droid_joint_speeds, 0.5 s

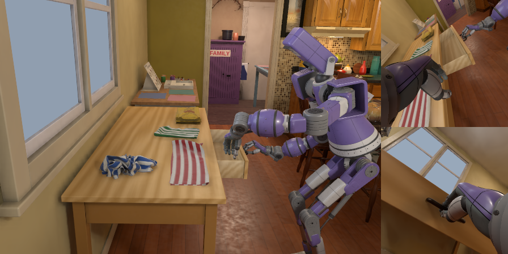R joints 5 -2 17 86 158 -44 -155, 415 -258 706, 90 1 -43, 43 0 90, 0, tips 14 42 123, 21 50 125, 4 48 123, -12 49 122. L joints 107 51 -85 75 120 -64 -66, 567 216 882, 1 -4 -100, -18 98 -5, 30, tips 15 -24 124, 21 -70 125, 4 -69 125, -13 -70 121. Torso joints 390. Base. Camera 808 1600 1450, -2 -95 -30, -100 2 2

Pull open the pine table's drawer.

[-0.07, -0.01, 0.00, 0.06, 0.00, 0.00, 0.01, 1.00, 0.000, 0.000, 0.000, 0.000, 0.000, 0.000, 0.000, 0.000, 0.000, 0.000, 0.000, 0.000, 0.00, 0.00, 0.00, 0.00, 0.00, 0.00, 0.00, 0.69, 0.000, 0.000, 0.000, 0.000, 0.000, 0.000, 0.000, 0.000, 0.000, 0.000, 0.000, 0.000, 0.000, 0.000, 0.000, 0.000]
